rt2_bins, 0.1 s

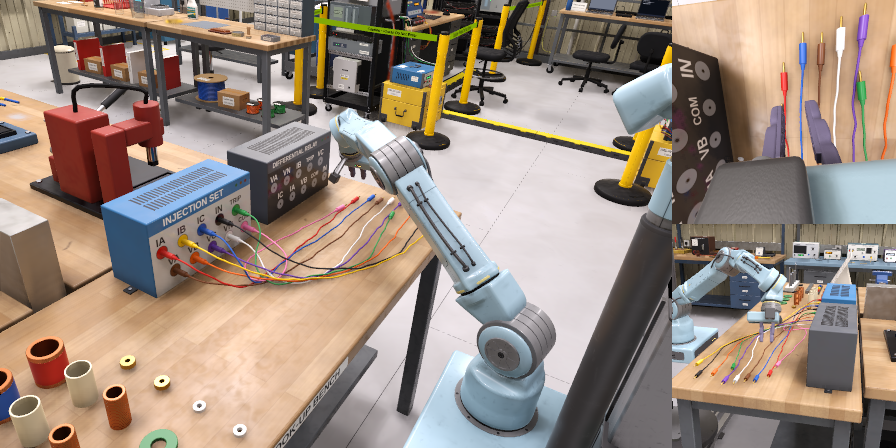R 628 -415 995, 7 -50 -87, -99 -14 0, 22. Camera 37 811 1596, 40 -77 -50, -87 -49 6

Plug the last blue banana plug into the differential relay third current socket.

0 125 111 119 128 129 119 178
